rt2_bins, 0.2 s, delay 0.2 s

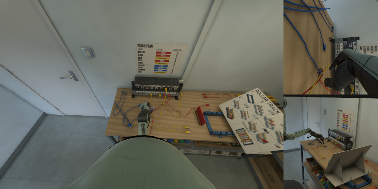R 589 -52 76, 37 -59 -72, 85 53 0, 17, tips 19 31 148, 20 82 150, 8 52 89, -13 48 79. Base. Head 2 51. Camera 106 3 888, 63 3 -78, 4 -100 0

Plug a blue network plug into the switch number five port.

0 142 121 114 128 128 140 233 128 128 128 128 128 128 128 128 128 128 128 128 128 128 128 128 128
